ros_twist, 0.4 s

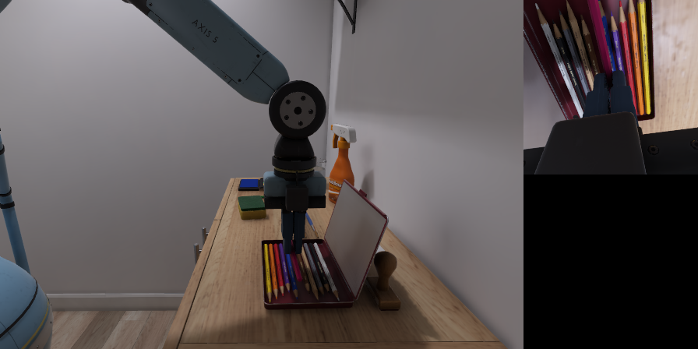R 646 556 55, 0 0 -100, -69 -73 0, 7. Camera 918 214 292, -69 68 -25, 71 71 -1

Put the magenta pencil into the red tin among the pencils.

twist: {linear: {x: 0.005, y: 0.018, z: -0.068}, angular: {x: 0.00, y: 0.00, z: 0.00}}
gripper: {position: 0.000}
